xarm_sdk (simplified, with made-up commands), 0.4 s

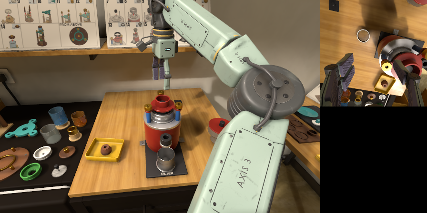R 762 -19 227, -1 1 -100, -95 -30 1, 78. Base. Head -1 35. Camera 244 -2 475, 82 -1 -57, -2 -100 0
arm.set_servo_cartesian([761.6, -19.4, 227.2, 179.6, 0.6, -72.6])
arm.set_gripper_position(552)
base.move(0.0, 0.0, 0.0)
head.move(-1.0, 35.1)

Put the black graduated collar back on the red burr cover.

arm.set_servo_cartesian([813.5, -39.5, 148.9, 180.0, 0.3, -70.4])
arm.set_gripper_position(598)
head.move(-1.1, 35.0)
